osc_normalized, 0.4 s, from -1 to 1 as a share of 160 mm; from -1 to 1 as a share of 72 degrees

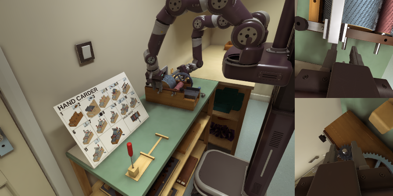R 504 -67 105, 55 76 -35, -49 -4 -87, 35. L 481 174 138, 3 -31 -95, -100 -10 0, 32. Base. Camera -5 954 581, 52 -71 -48, -83 -56 -7

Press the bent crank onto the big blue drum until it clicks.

[-0.058, -0.189, 0.323, -0.011, -0.006, 0.017, 0.06, 0.001, -0.004, 0.000, 0.000, 0.000, 0.000, 0.31, 0.000, 0.000, 0.000]
